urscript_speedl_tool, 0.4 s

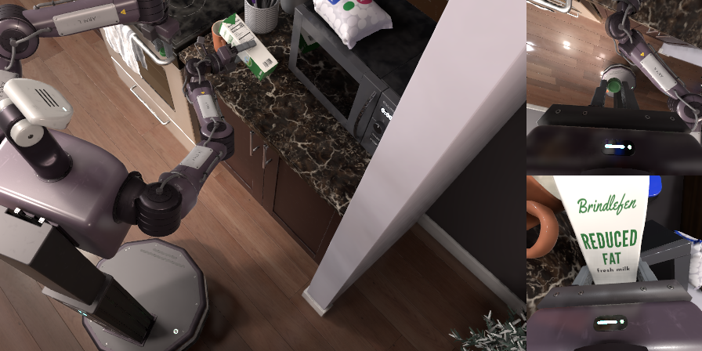R -15 1224 1084, 85 7 52, 21 -95 -22, 67. L -250 1008 888, 0 100 0, 82 0 -57, 26. Camera 2241, 2 90 44, 100 -3 0

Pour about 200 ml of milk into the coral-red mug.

speedl(in_tool([0.000, 0.000, 0.000, 0.00, 0.00, 0.00]), a=5) # right
rq_move(104) # right
speedl(in_tool([0.000, 0.000, 0.000, 0.00, 0.00, 0.00]), a=5) # left
rq_move(207) # left
